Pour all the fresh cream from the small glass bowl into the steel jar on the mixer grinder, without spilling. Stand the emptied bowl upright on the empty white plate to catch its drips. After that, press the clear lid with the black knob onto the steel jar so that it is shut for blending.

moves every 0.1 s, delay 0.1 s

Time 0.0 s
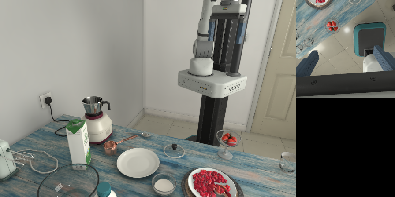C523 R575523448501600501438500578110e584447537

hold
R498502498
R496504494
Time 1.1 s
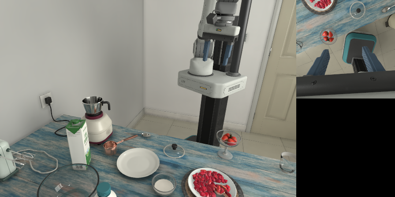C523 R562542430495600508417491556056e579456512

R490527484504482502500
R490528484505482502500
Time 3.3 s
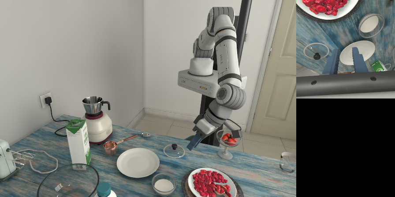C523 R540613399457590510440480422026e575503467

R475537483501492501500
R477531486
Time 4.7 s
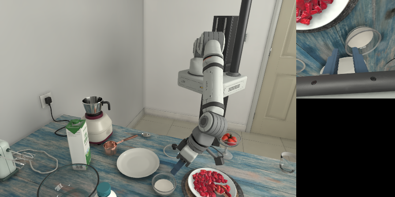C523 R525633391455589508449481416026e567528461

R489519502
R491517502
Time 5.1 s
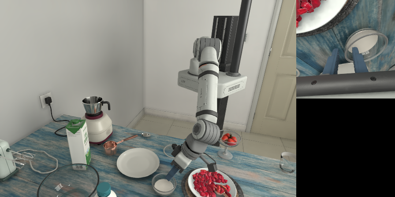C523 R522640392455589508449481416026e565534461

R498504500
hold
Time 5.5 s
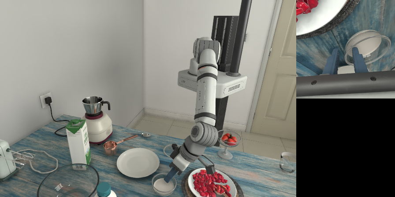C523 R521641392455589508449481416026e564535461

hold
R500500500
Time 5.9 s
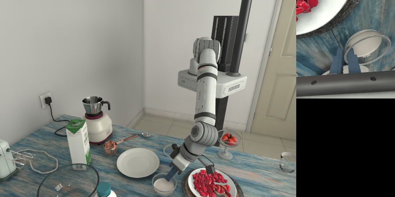C523 R521641392455589508449481416006e564535461

hold
hold
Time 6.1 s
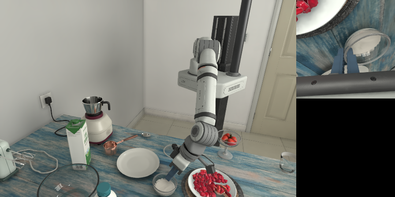C523 R521641392455589507449481416005e564535461

hold
hold
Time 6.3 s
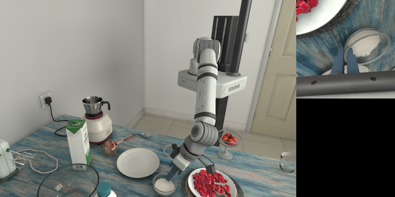C523 R521641392455589507449481416005e564534461

hold
hold
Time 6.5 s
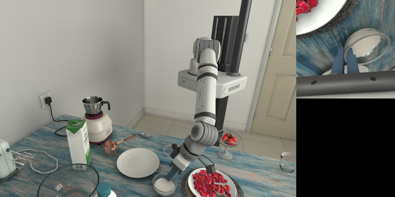C523 R521641392455589507449481416005e564534461

hold
hold
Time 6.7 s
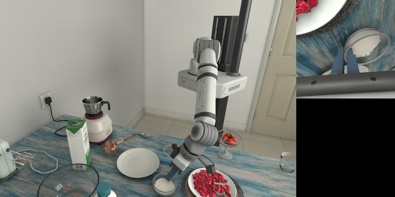C523 R521641392455589507449481416005e564534461

hold
hold
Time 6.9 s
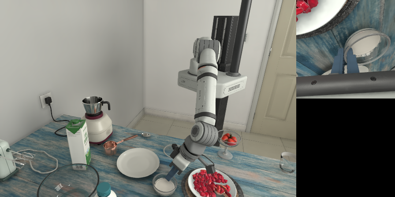C523 R521641392455589507449481416005e564534461

hold
hold
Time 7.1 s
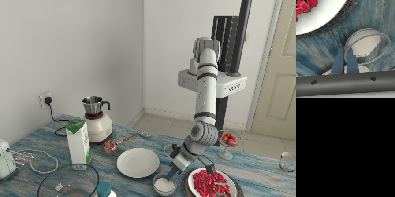C523 R521641392455589507449481416005e564534461

R500498500
R500494500
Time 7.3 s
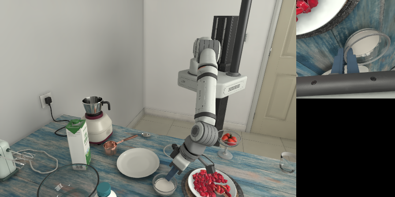C523 R521641392455589508449481416005e564534461

R500487500
R499481501
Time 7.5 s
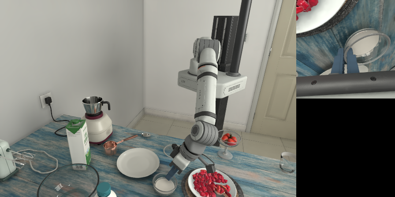C523 R521638392455589508449481416005e564533461

R497474502
R495470505
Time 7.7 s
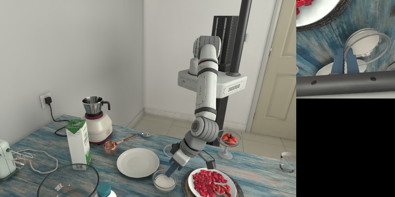C523 R521635392455589508449481416005e564531461

R491465509500501500500
R486462513500503500500
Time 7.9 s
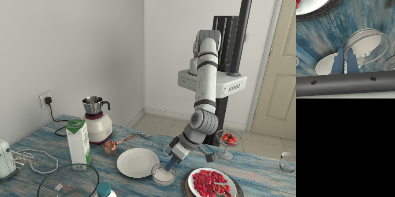C523 R519626394455589508448481416005e563521463

R481460518500504500500
R477461523500505500500
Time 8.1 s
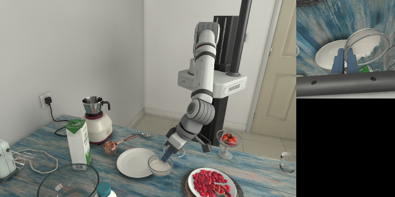C523 R515618398455589509446481418005e561513466

R473462527500507500500
R471464528500508500500
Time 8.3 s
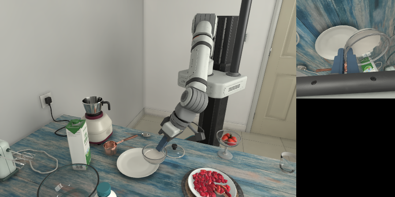C523 R511612402456589510443481420005e560509468

R469466530500508500500
R468468531500507500500
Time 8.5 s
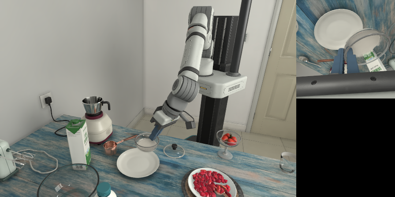C523 R502602410457589513437481424005e555499474

R467471532501507500500
R466473533501508500500
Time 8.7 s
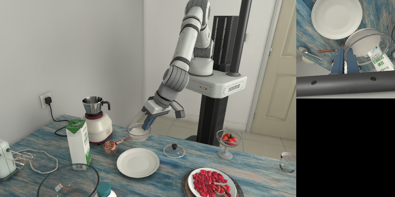C523 R495596417458589516434481428005e552494479

R465476534500508501500
R464477534500507501500
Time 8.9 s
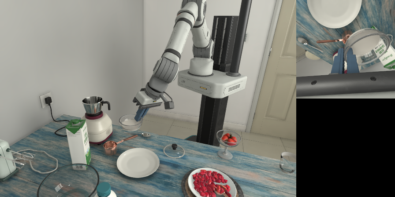C523 R488591424459589518429481432005e548490483

R464479535500507500500
R463482535500508500500
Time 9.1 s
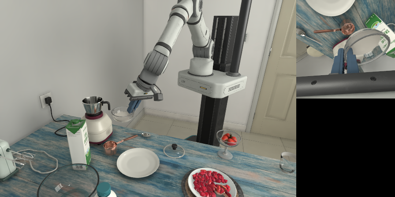C523 R482588430459589520427481434005e546488485

R462485536500508500500
R463488536501507501500
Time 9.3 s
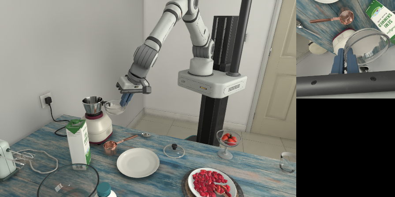C523 R472583439461589523422482440005e540485492

R465492533500505501500
R469496530500504500500
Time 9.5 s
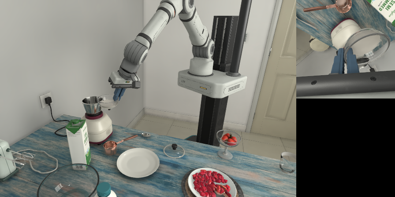C523 R464582446462589525420481444005e537484495

R473498527
R477500523500501501500
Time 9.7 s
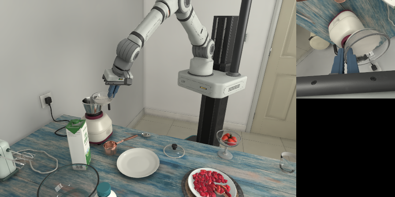C523 R459581451463589526418482445005e535484497

R481501518500501501500
R485501514
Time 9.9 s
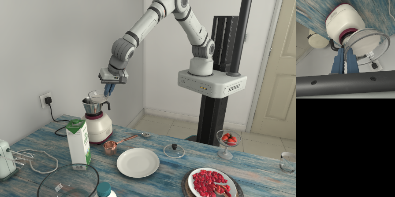C523 R454582457463589526418481446005e531484500

R490501509
R494501506
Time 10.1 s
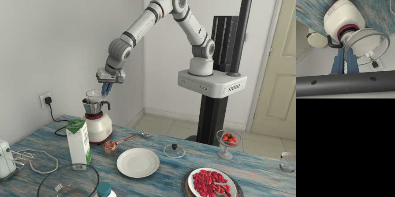C523 R451582458463589526418481446005e530484500

R498500503
hold
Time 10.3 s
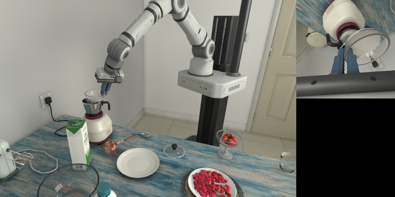C523 R450582459463589526418481446005e529485501

hold
hold
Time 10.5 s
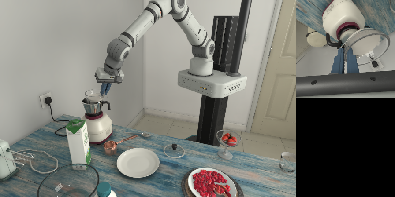C523 R450582459462589526418481446005e529485501

hold
R500499500499500499500
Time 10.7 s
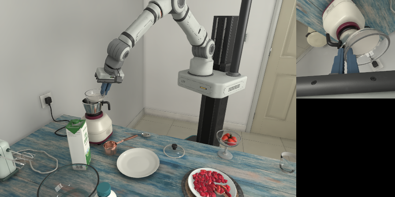C523 R450582459463589526418481446005e529485501

R500499500497500498500
R500499501493500496500
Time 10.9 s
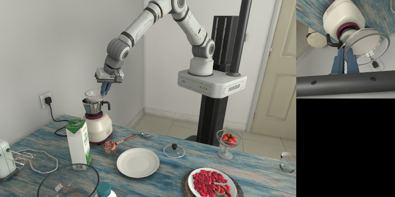C523 R450582459464590524418482446005e529484502

R500500502490500494500
R499501505488500493500
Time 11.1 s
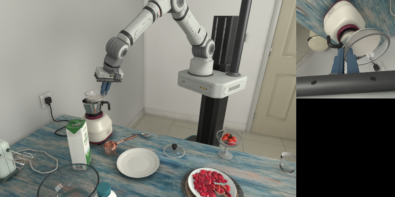C523 R451582460468593518417482448005e528483504

R498502506486500492500
R497503508484500491500
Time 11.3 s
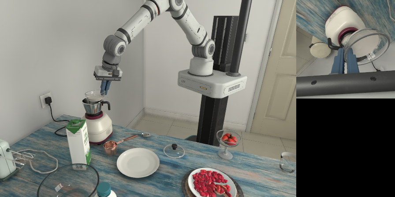C523 R450583461474596508416481449005e527481508

R496504509484500490500
R495504509485500490500
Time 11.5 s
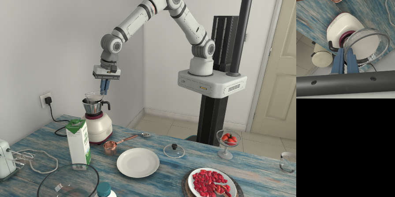C523 R449584463481598496414482452005e525480512

R495504509486500491500
R495503508487501492500
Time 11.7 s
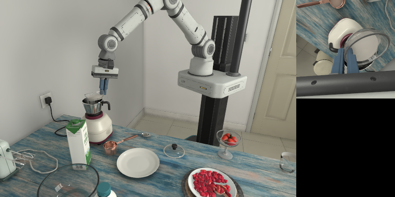C523 R448585464488598486413483453005e522480516

R496502506488501493500
R498500504489500493500
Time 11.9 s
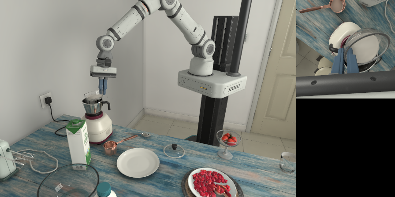C523 R447586466493597477412484456005e519481519

R499500502490500493500
R499500502490500494500
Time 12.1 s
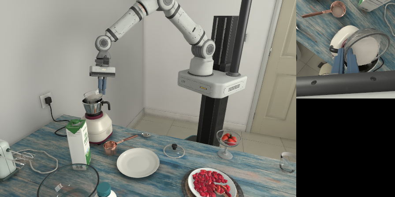C523 R447586466499595470411485457005e517482521

R499500502490500494500
R499500502490500494500
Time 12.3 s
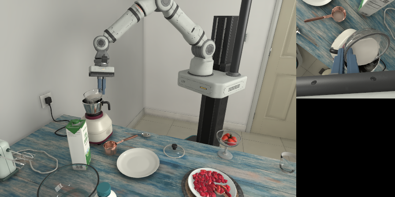C523 R447586466502593464411485457005e517482522

R499500502490500493500
R500500502490500493500
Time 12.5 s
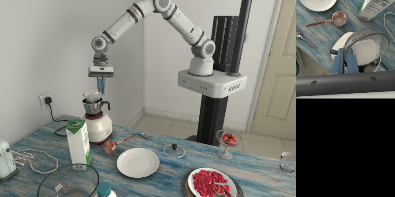C523 R447586467508589456410487459005e513484525

R499500503490500494500
R499500503490500494500
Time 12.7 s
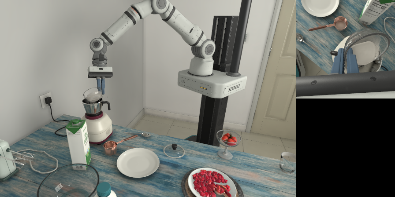C523 R446586467512585449409488460005e511486527

R499500503490500493500
R499499503490500493500
